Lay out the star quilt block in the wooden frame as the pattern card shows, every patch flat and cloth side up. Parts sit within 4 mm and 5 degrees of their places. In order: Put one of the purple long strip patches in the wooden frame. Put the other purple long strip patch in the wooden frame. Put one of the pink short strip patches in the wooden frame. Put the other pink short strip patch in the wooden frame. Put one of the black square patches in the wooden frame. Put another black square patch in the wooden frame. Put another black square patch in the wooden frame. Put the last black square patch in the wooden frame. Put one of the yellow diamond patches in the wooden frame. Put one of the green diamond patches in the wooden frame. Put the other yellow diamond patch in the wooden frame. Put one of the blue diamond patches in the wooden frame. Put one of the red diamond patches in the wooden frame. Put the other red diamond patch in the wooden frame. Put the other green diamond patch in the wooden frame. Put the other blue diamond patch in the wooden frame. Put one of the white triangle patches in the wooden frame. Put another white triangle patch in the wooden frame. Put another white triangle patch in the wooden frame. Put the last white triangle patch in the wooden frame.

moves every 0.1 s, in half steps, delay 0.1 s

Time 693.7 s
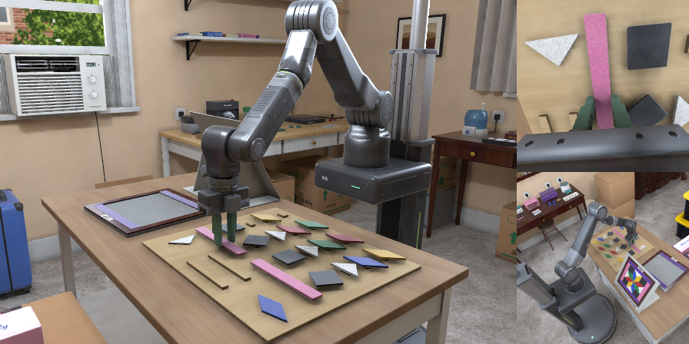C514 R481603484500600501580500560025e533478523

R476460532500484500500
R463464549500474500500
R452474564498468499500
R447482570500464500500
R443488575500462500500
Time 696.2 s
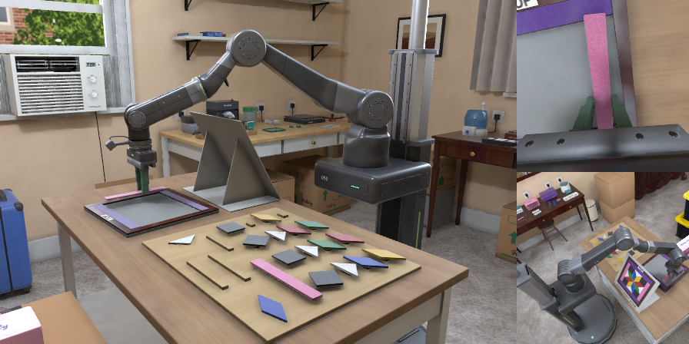C514 R412600572500600500439500579025e491496573

R492510514502492501500
R499504504500496503500
hold
R503498500500500500500
hold
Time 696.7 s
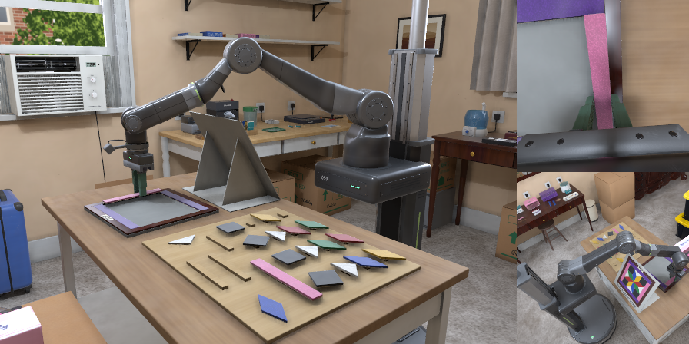C514 R410602575500600500434500576025e491498574

hold
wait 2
R504496498
R505496496
hold
hold
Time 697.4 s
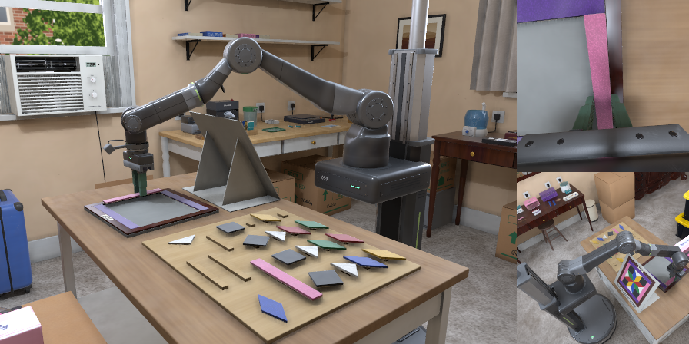C514 R410602574500600500434500576025e491497574

hold
R503504500
R501508498
R501508498
R500506500
R500502503
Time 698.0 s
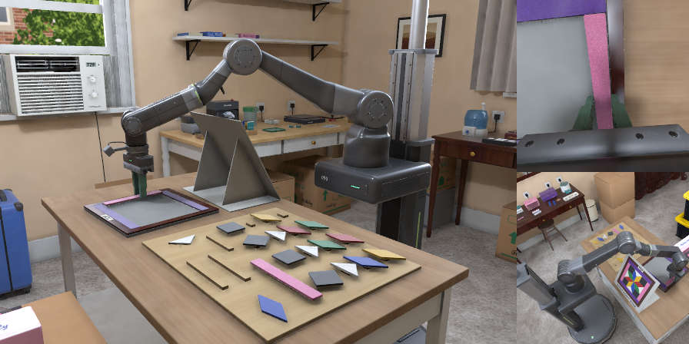C514 R410604574500600500434500576025e490499574

R500498503500498500510
R502498501500498500505
R502498501
hold
hold
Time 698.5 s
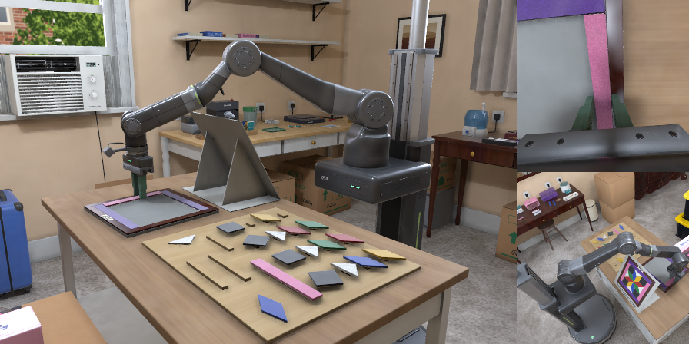C514 R409604575500600500434500575030e490500574

hold
R506480495
R512460487500498500503
R527450468500488500500
R543454450500480500500
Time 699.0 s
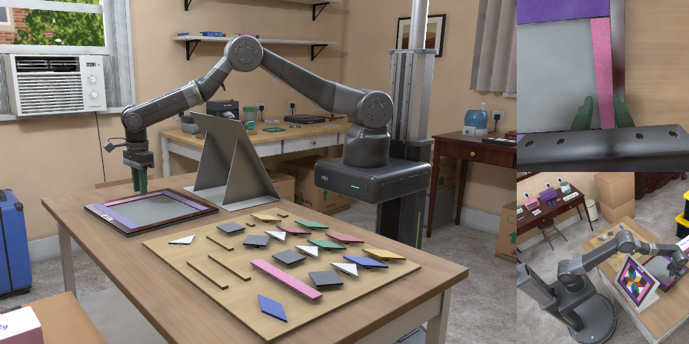C514 R412598571500600500431500572030e493494572

R556462432500476500500
R564472418500472500500
R568480414500472500500
R570484415500472500500
R570488415500472500500
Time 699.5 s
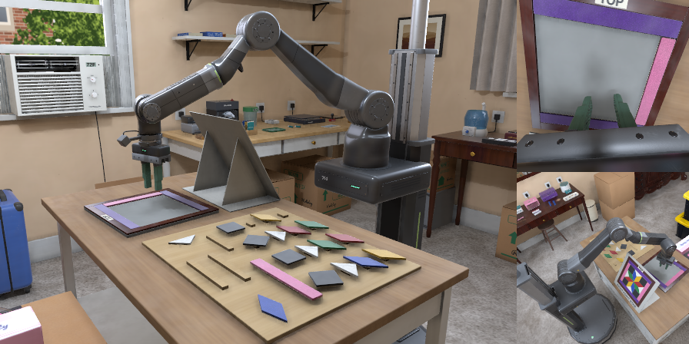C514 R428591550500600501415499553033e504480561

R571492413498472499500
R571494413498472499500
R570494415500470500500
R570496415500470500500
R571496413500472500500
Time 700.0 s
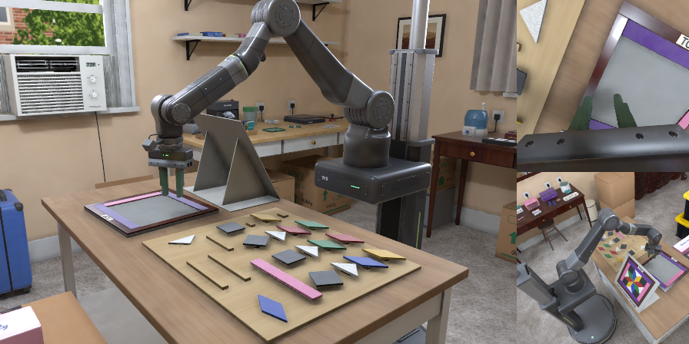C514 R447590527500600500404500528033e515473549

R571498413500472500500
R570498415498472499500
R568498414498472499500
R568500414500472500500
R570502415500472500500
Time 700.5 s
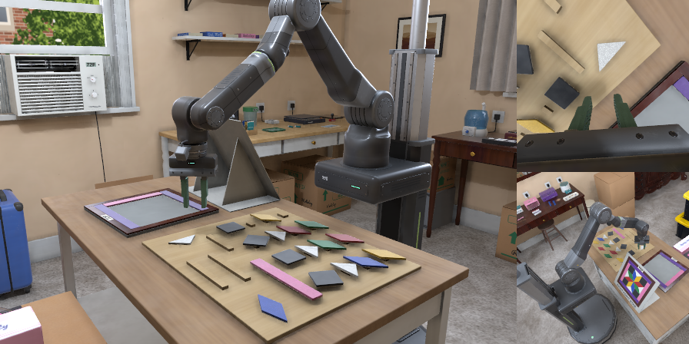C514 R465590503500600501400500502033e527470536

R570502415498472499500
R568502416498472499500
R568502416500470500500
R570504415500470500500
R570506415498472499500
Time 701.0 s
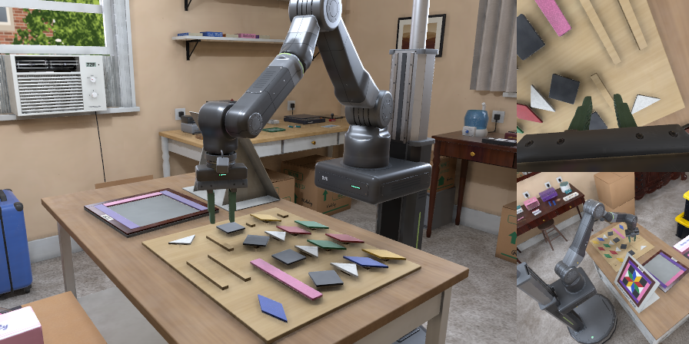C514 R484591479500600501403500475033e538472524

R567506415498472499500
R567508418500472500500
R568512416500472500500
R567514418498472499500
R559518429498476499500
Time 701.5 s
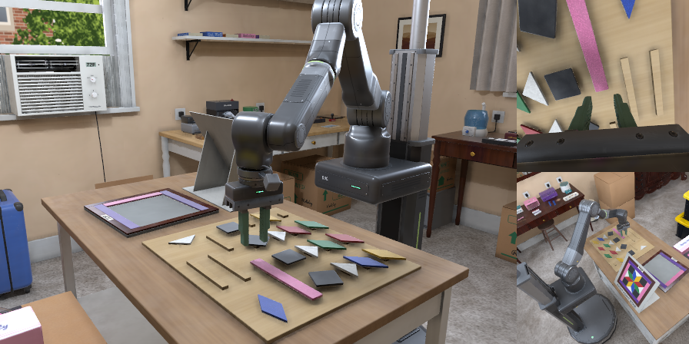C514 R502594456500600501413500450033e548479512

R546518442497480500500
R532516461497484500500
R521514476500490500500
R510506490
hold
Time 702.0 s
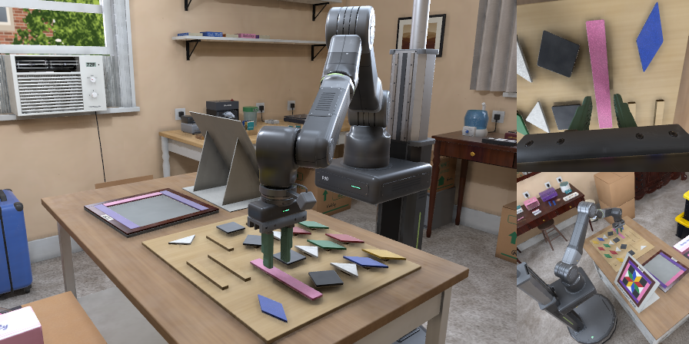C514 R510599446500600501420500440033e553485506

hold
hold
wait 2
R499500504
R498500506
hold
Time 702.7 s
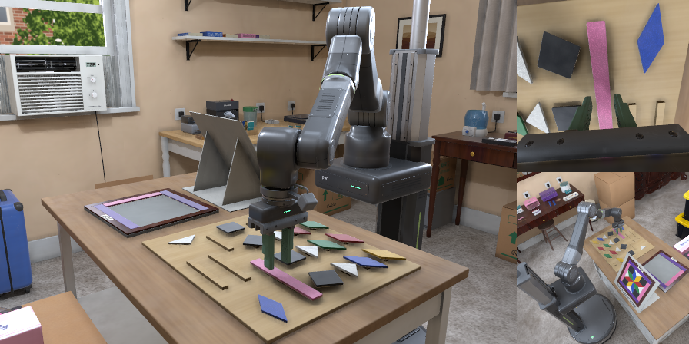C514 R510599446500600501420500440033e553485507

hold
hold
R499512502
R498524503
R498524503
R500512503
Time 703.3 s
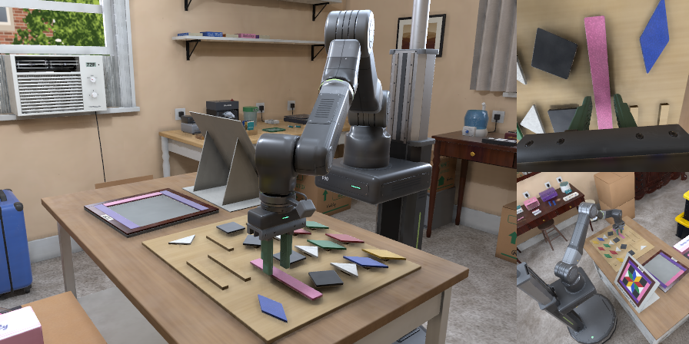C514 R509603446500600501420500440033e552487506

R500504503
hold
R500500503498500499487
hold
hold
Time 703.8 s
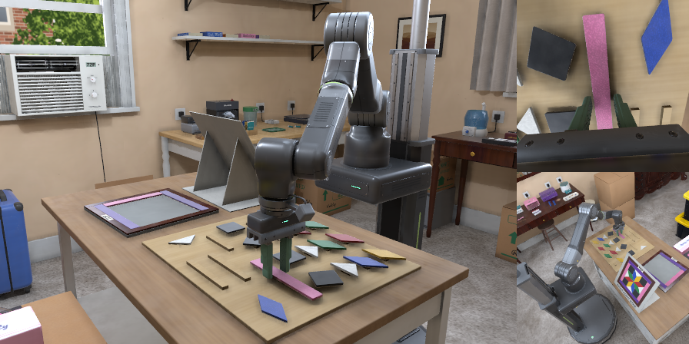C514 R509604446500600500420500440033e552487505

hold
hold
hold
R500494503
R497480508500502500494
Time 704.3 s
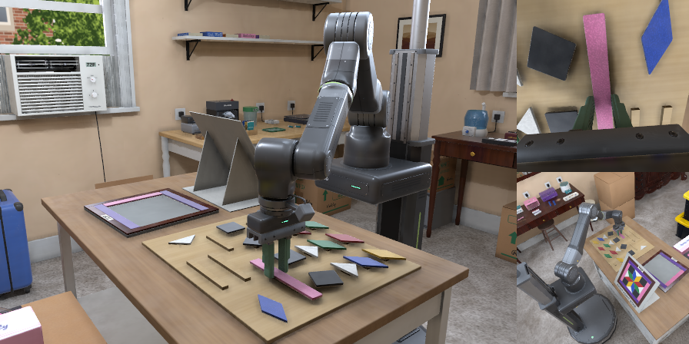C514 R509604446500600500420500440025e552487505

R491464516500506500500
R477460533500516500500
R463464552500526500500
R449472567500532500500
R445480576500536500500
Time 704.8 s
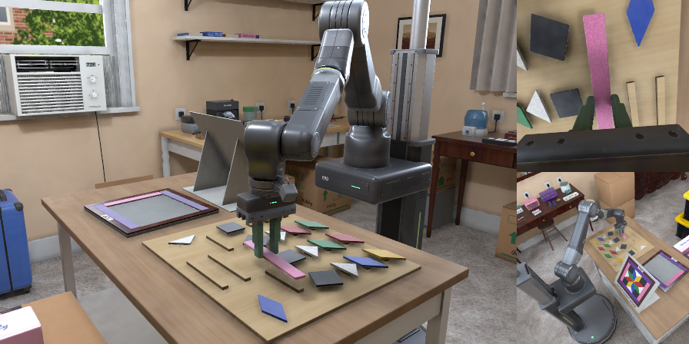C514 R500595459500600500409500458025e548479513

R442488579502538501500
R441490581502538501500
R443494582500538500500
R443496582500538500500
R442496579500538500500
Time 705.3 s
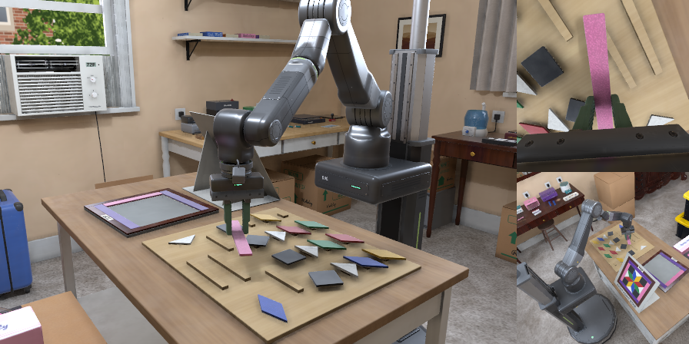C514 R486593478500600500401500490025e538473523

R442498579502538501500
R444500580502538501500
R442500579500538500500
R442502579500538500500
R442504579500538500500
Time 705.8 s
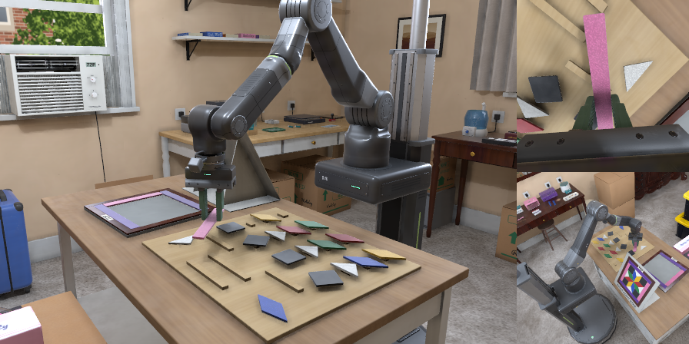C514 R470594499500600500403500526025e528472534

R444504580502536501500
R444506580502536501500
R444508580500538500500
R442512579500538500500
R447516573502536501500
